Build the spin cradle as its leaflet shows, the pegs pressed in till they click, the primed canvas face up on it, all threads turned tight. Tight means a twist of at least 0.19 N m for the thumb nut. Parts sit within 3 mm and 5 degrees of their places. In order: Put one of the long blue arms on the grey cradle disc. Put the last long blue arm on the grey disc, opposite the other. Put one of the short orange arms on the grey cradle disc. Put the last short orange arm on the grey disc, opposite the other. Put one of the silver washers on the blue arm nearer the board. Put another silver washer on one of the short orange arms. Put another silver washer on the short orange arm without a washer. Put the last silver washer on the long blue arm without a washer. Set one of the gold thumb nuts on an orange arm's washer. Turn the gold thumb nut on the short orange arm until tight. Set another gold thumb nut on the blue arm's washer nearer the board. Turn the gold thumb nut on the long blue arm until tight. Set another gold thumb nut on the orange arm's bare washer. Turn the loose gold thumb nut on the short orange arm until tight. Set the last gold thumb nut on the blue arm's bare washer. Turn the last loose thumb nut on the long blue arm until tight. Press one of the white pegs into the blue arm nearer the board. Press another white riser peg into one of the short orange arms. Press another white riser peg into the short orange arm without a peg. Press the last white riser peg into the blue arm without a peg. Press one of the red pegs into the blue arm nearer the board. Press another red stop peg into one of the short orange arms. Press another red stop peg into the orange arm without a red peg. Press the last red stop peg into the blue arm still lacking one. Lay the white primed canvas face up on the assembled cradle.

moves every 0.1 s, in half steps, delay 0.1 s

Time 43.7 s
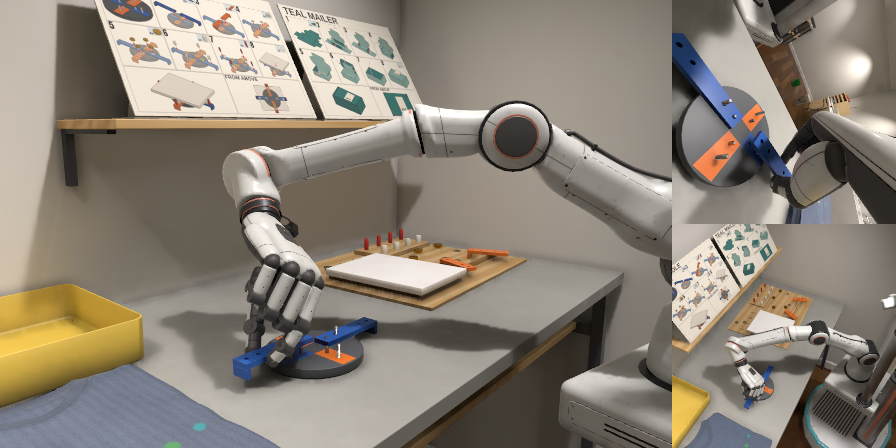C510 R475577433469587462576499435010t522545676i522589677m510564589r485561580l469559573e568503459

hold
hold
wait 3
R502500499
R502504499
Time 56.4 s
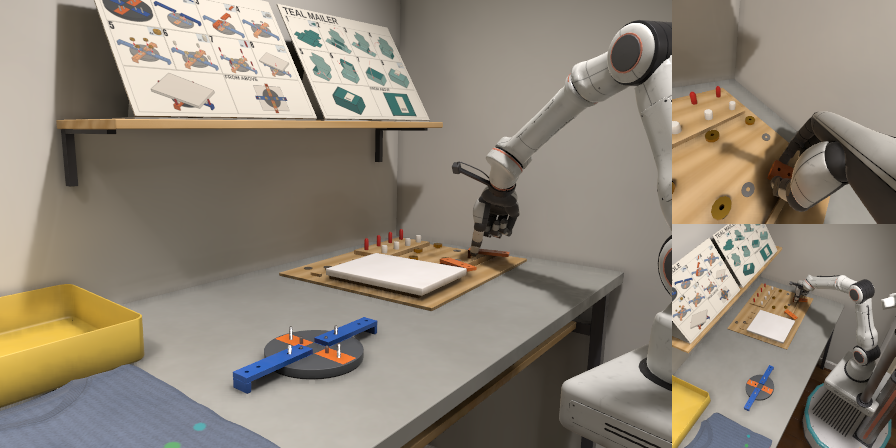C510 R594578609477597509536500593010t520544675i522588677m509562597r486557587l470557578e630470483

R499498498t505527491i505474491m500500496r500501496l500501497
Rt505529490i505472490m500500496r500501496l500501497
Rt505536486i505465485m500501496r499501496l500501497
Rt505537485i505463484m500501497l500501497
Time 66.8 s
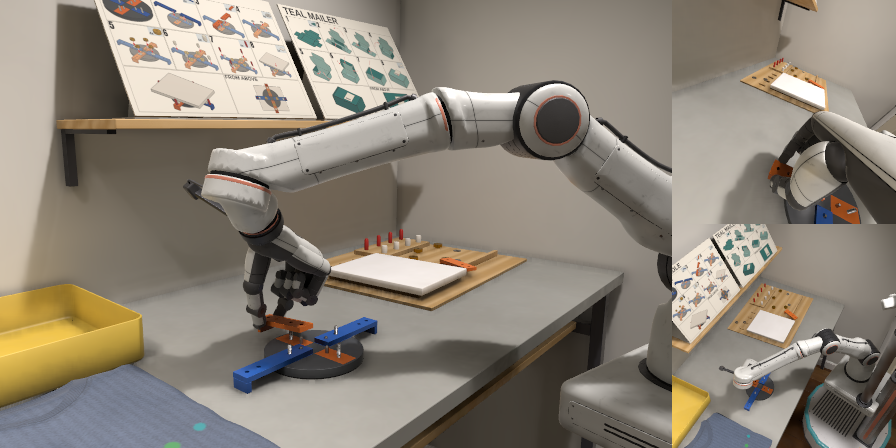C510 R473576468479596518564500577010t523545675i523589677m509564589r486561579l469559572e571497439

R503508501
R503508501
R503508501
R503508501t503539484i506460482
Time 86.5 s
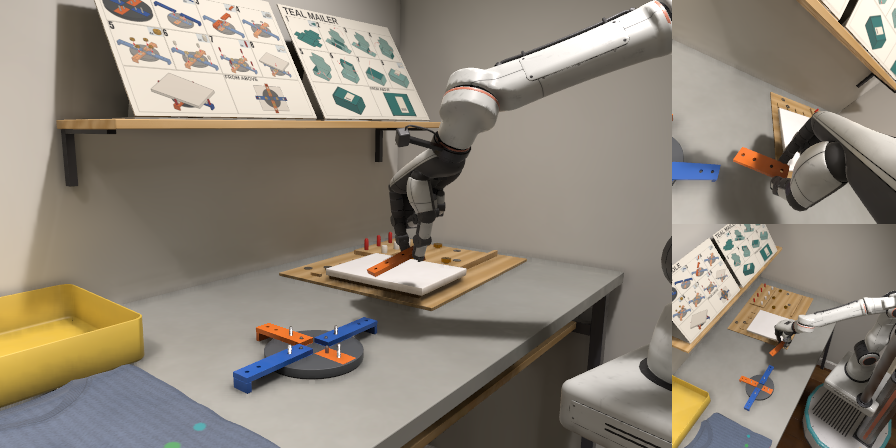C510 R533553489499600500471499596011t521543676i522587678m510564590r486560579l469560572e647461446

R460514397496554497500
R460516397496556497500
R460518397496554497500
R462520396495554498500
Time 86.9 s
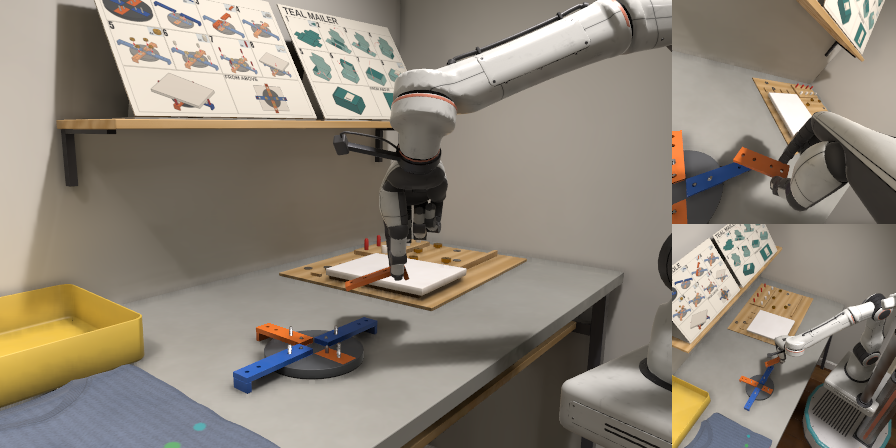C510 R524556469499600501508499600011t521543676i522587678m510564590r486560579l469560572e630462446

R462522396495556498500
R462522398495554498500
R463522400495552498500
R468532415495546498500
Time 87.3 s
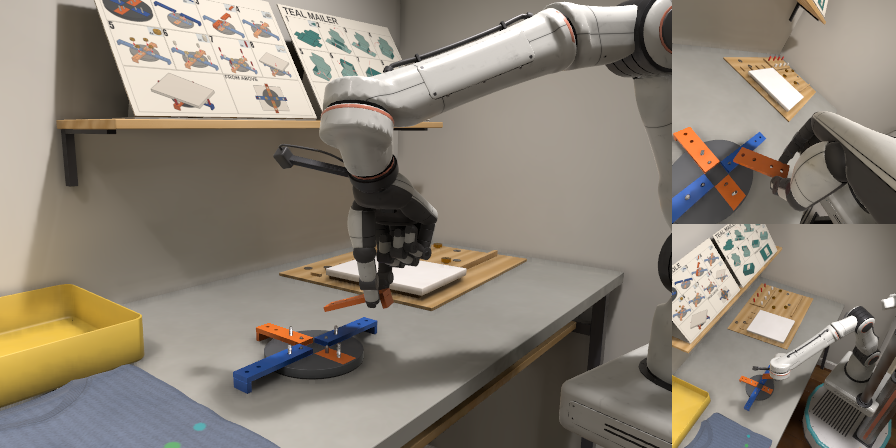C510 R514560443499600501552500585011t521543676i522587678m510564590r486560579l469560572e600472436

R476542436495534498500
R488542466496520500500
R497534488
R501518497
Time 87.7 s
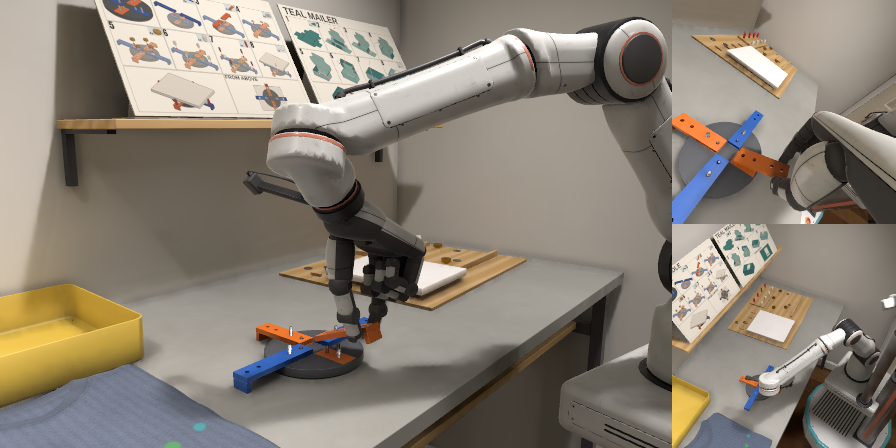C510 R511569434499600500566500575011t521543676i522587678m510564590r486560579l469560572e590479432

R502504499496500500500
hold
R501500502
hold
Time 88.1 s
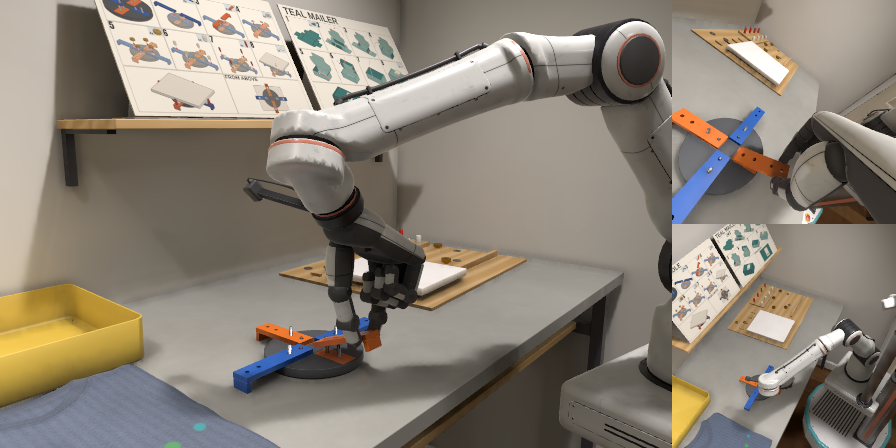C510 R511570434500600499566501575011t521543676i522587678m510564590r486560579l469560572e590480432

hold
hold
hold
hold
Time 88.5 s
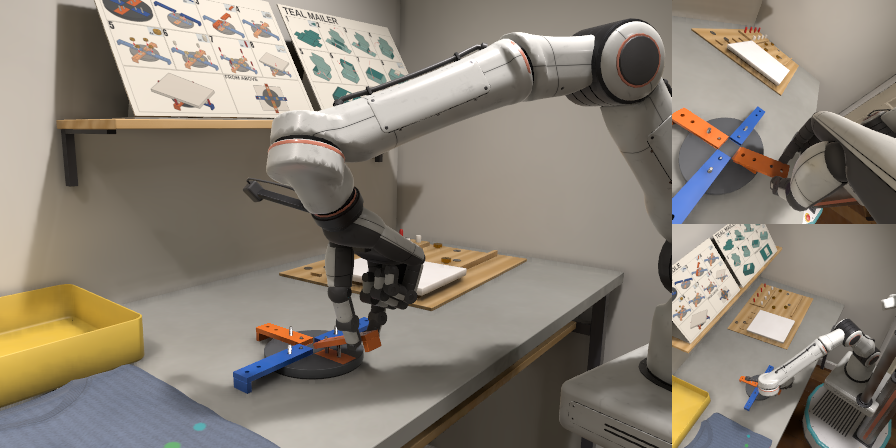C510 R511570434500600498566501575011t521543676i522587678m510564590r486560579l469560572e590480433

hold
R504498503
hold
hold
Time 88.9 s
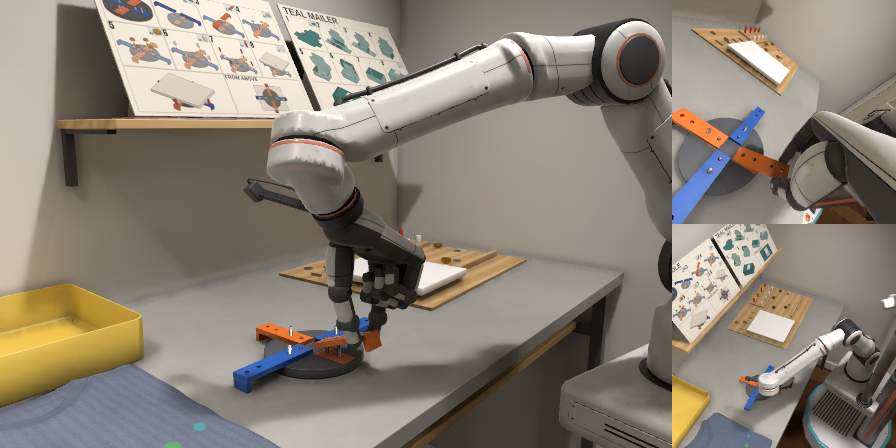C510 R511570434500600498566501575011t521543676i522587678m510564590r486560579l469560572e590479433

hold
R499484503502504499500
R495474504504506498500
R495488504504504498500
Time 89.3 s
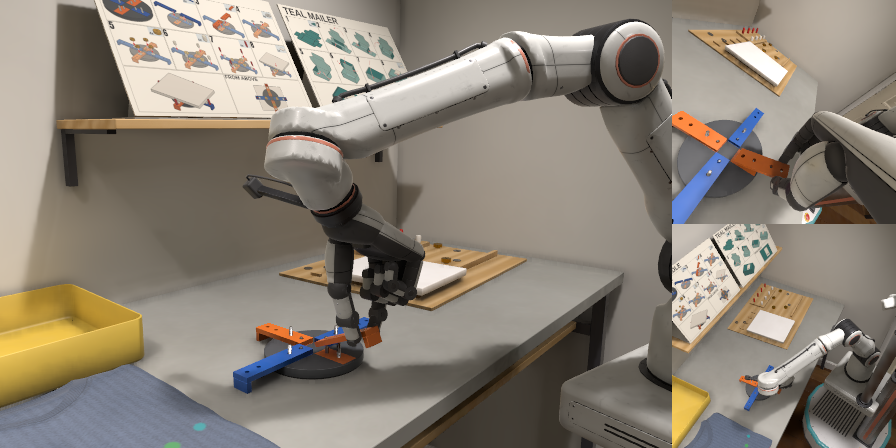C510 R510567435500600500568500574011t521543676i522587678m510564590r486560579l469560572e589480433

R499508503
R501508502502502499500
hold
R501498502500500500500
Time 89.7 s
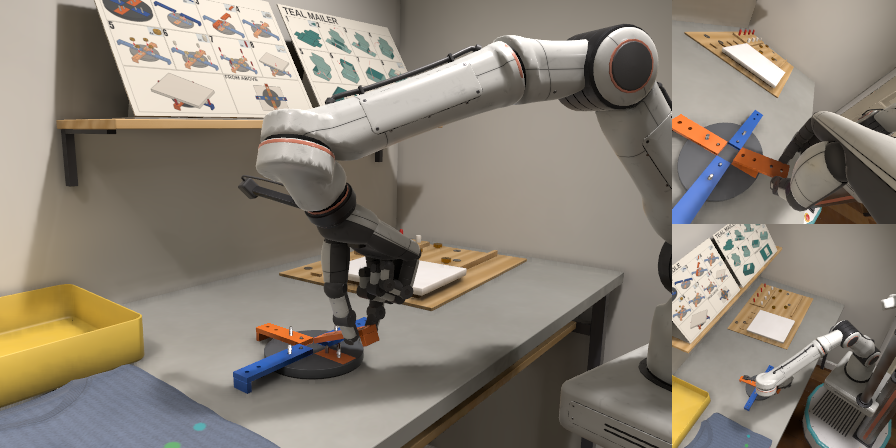C510 R510568435501600501569498572011t521543676i522587678m510564590r486560579l469560572e588481432

hold
hold
R502498499
hold
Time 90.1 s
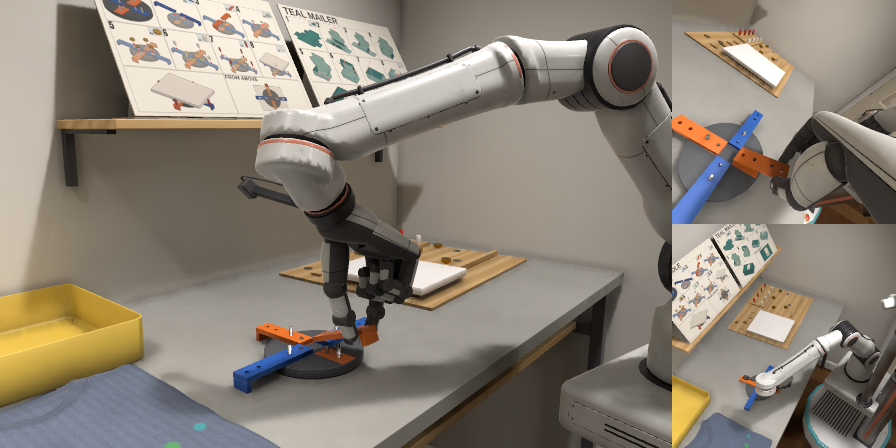C510 R510568435501600501569498573011t521543676i522587678m510564590r486560579l469560572e588481432

hold
R503498501
hold
hold
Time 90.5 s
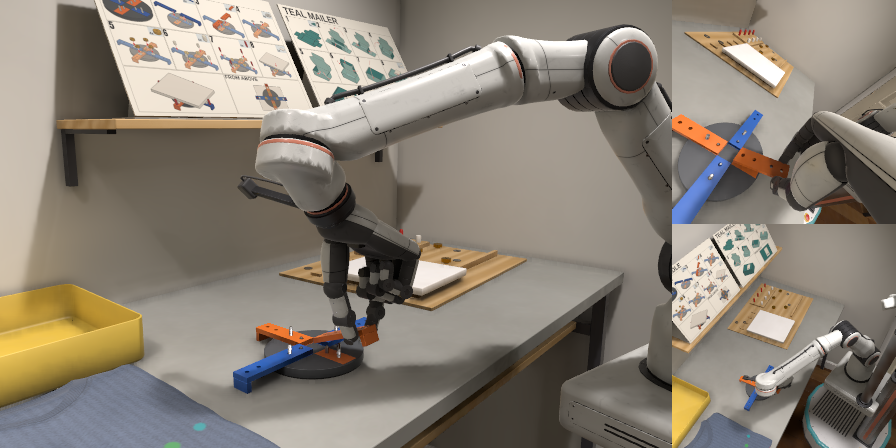C510 R510568435501600501569498573011t521543676i522587678m510564590r486560579l469560572e588481432

hold
R504502500
R506504499500498500500
R504504500
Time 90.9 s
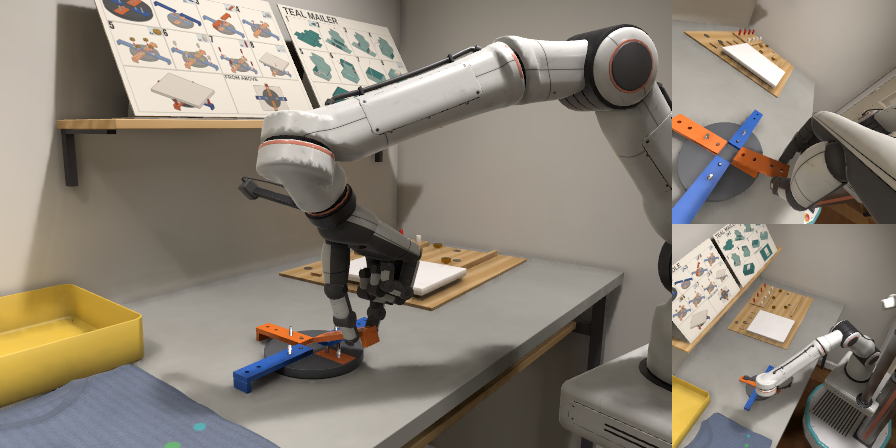C510 R510569435501600501568498573011t521543676i522587678m510564590r486560579l469560572e588481432

R504504500
R504504500
R504502500
R503504501
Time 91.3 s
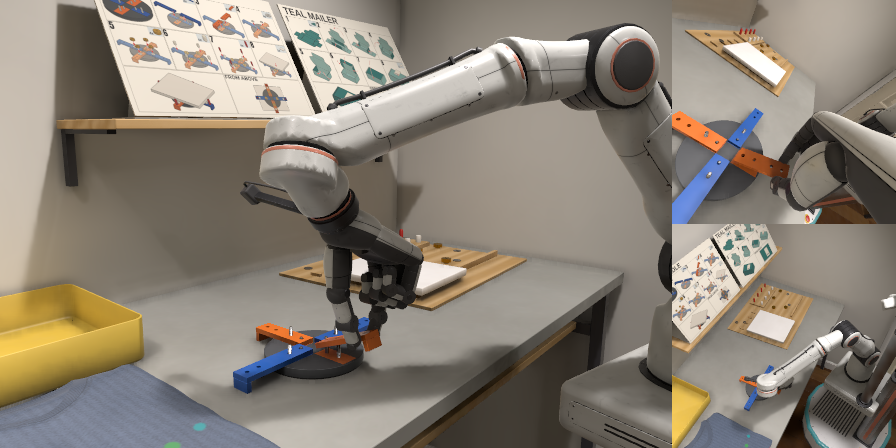C510 R511570435501600501568498573011t521543676i522587678m510564590r486560579l469560572e588481432

R503506501
R503508501
R503508501
R503508501
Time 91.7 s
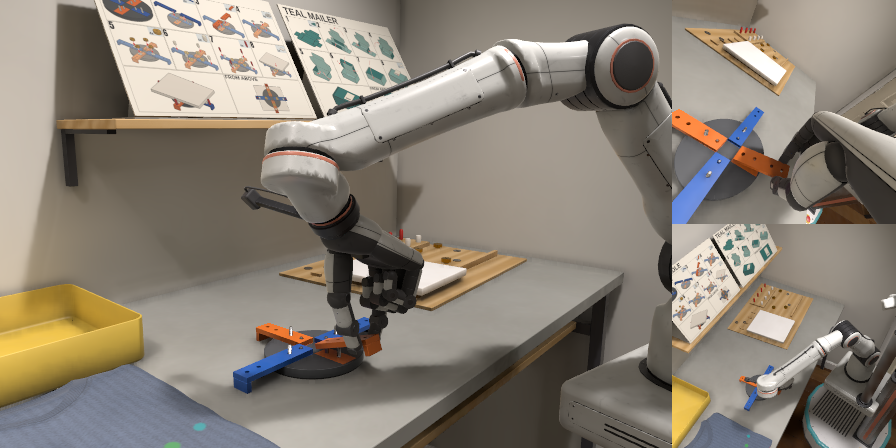C510 R511572435501600501568498573011t521543676i522587678m510564590r486560579l469560572e588481432

R502508499
R502508499
R503508501
R501508502
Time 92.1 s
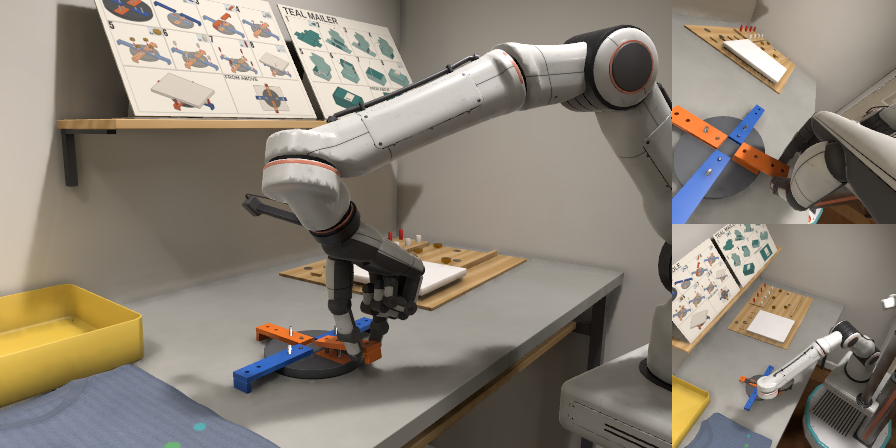C510 R511574434501600501568498573011t521544676i522588678m510564590r486560579l469560572e587481432

R501508502
R501508502
R501510502
R501510502
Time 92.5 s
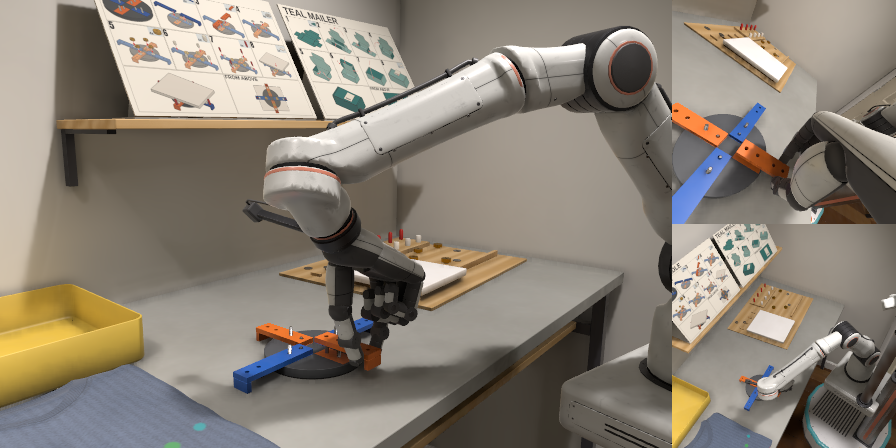C510 R511576434501600501568498573011t520544676i522588678m510564590r486560579l469560572e587482432

R501508502
R501508502
R502508499
R502508499
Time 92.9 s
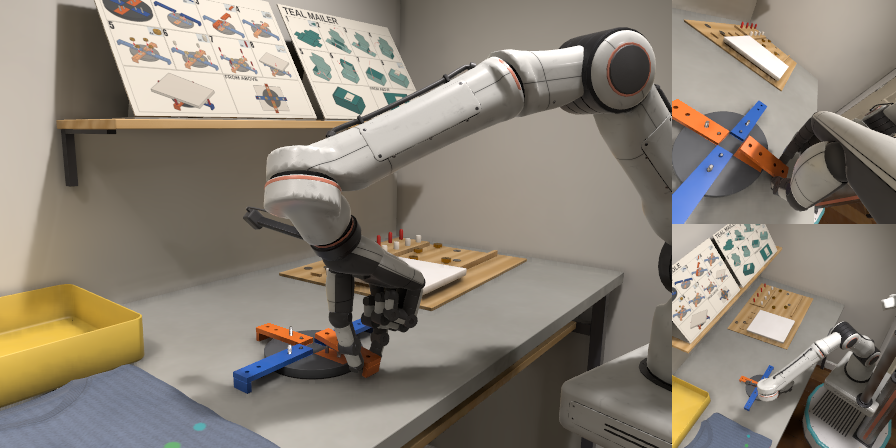C510 R511579434501600501568498573011t520544676i522588678m510564590r486560579l469560572e587482432

R503508501
R503508501
R503508501
hold
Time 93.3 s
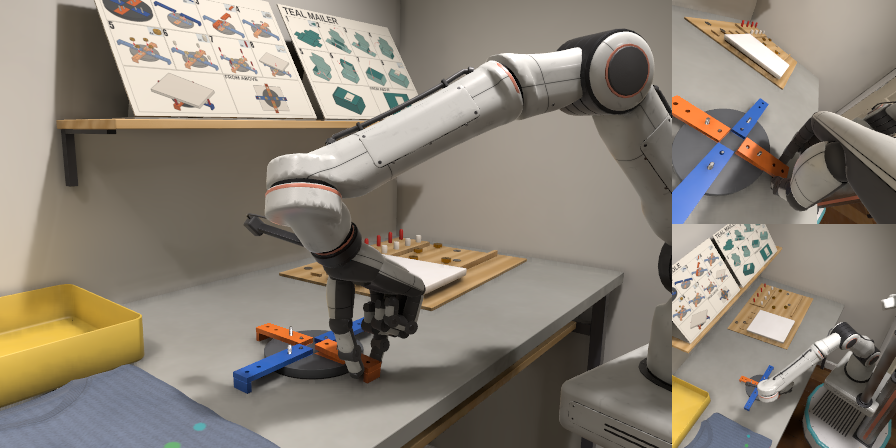C510 R512581434501600501568498573011t521544676i522588678m510564590r486560579l469560572e586483431

hold
Rt505532489i506469488m500500499
Rt502511497i502489497m500500499
Rt500499500i499500500m500500501
Rt499499500i498501500m500500501
Rt499499500i499501500
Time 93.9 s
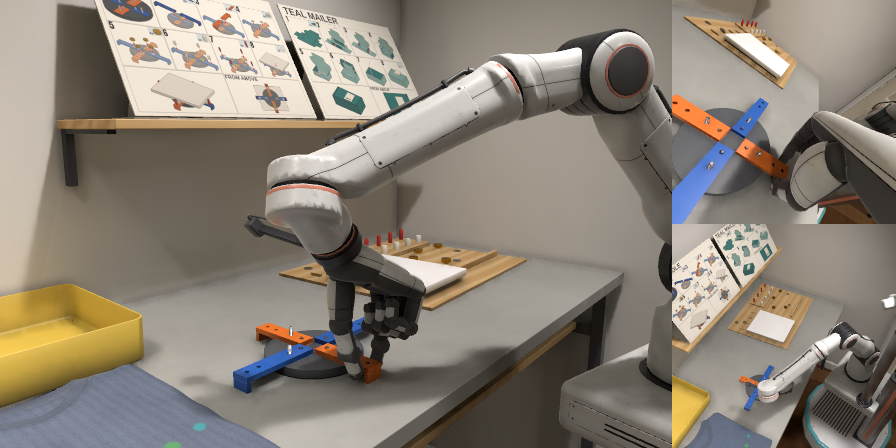C510 R512581434501600501568498573015t521541676i522590678m510564590r486560579l469560572e586483431

Rt500499500i500501500
Rt500498499i500502499
Rt500492500i499509499m500500503r500500504l501498505
R500496500i500508500m500496506r500498505l500498505
R500484500t501496501m499498510r500496506l501497508
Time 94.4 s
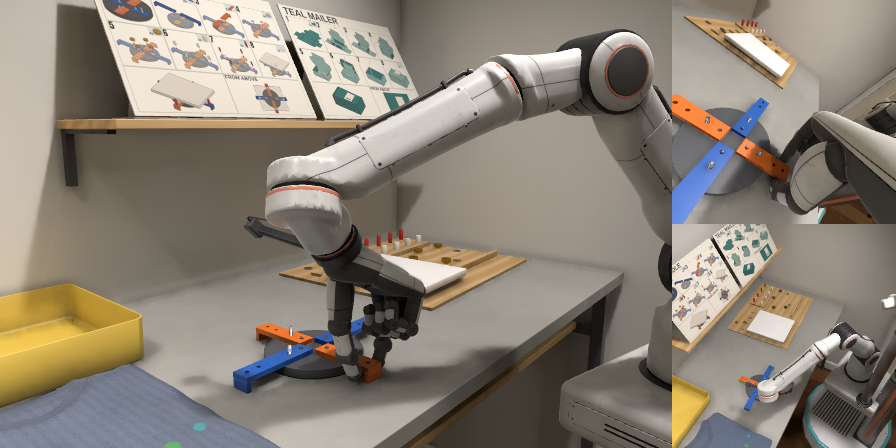C510 R512581434501600501568498573023t521536676i521596677m510563592r486560582l469558575e586483431

R502472499m499500509r500498507l500499505
R503458501m499501508r500499506l500501504
R501452502m500500503r500501505l500500502
R501456502i499500500m500500503r500500503l501500502
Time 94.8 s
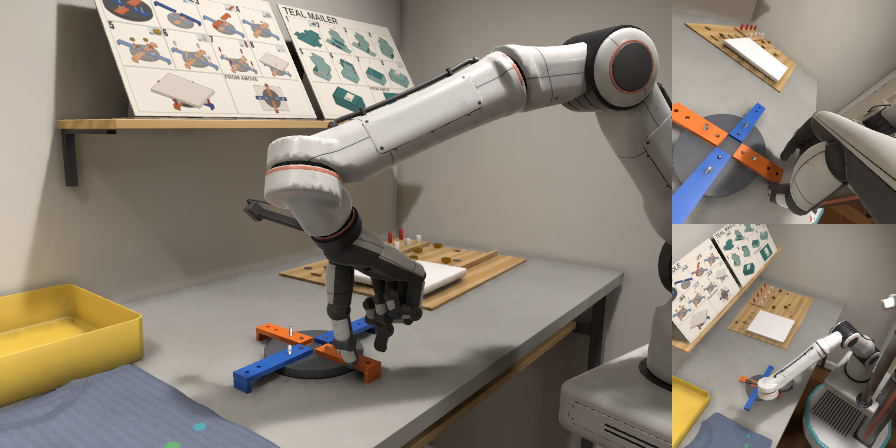C510 R511573434501600501568499573026t521534676i522599678m509561603r486557591l469557582e588481432

R502470499r500500503
R502484499l501499502
hold
hold
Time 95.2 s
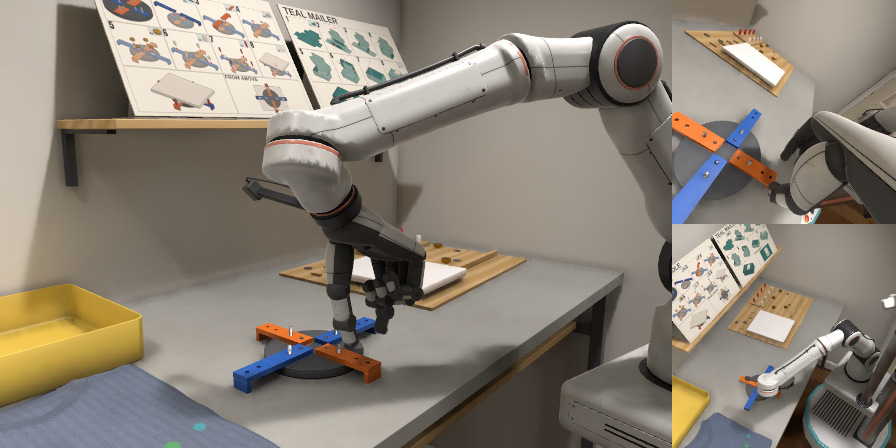C510 R511569434501600501568499573026t521534676i521600678m509561605r486557594l470556584e589480432

hold
hold
Rt500495501i500507501
Rt500480503i499523503
Rt500463501i500536501
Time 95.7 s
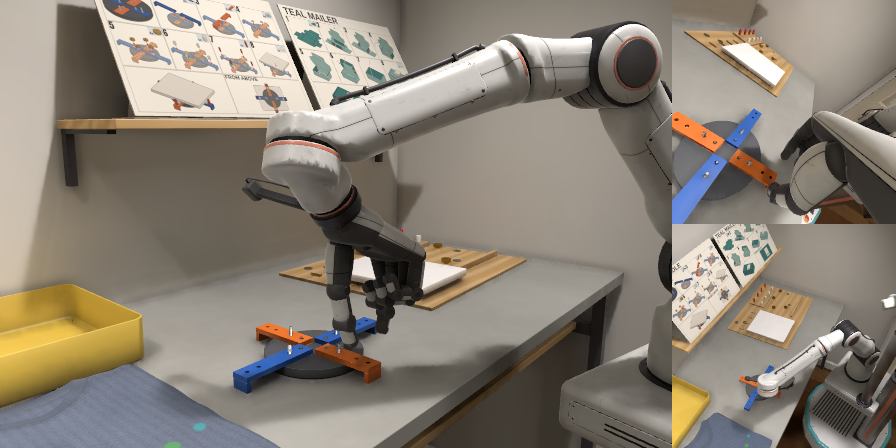C510 R511569434501600501568498573032t521531677i521605679m509562605r486557594l470556584e589480432

Rt500460498i500534498
Rt500472496i501524495
Rt500486497
hold
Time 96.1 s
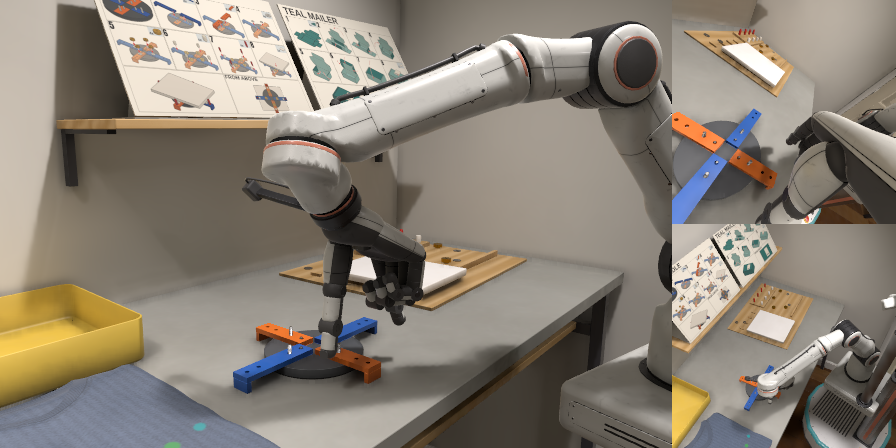C510 R511569434501600501568498573095t521487676i521644678m509562605r486557594l470556584e589480432

hold
R500498500503500496500t500502501i500501500
R501496502506500495500t500505501i500496501r500500499
R498496510509498491500t500519504i500481504m500500497r500500497l500500498
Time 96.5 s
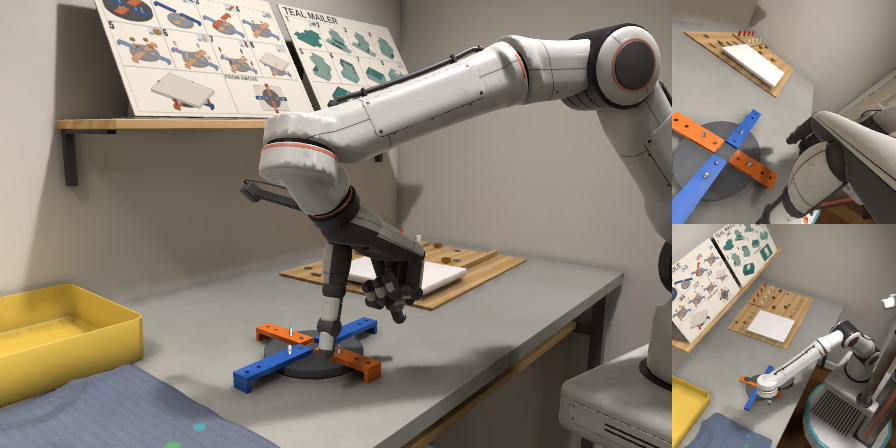C510 R511569434503600502568496573097t521485675i521645677m509562605r486557594l470556584e588481432

R495494522511494490500t500504501i500497500m500500501r499500500l500500501
R493494537510490493500t500501500i500500499m500500501r500500501l500500501
R493492550506486495500t500499499i500504498
R491490560506484495500t500507499i500498499
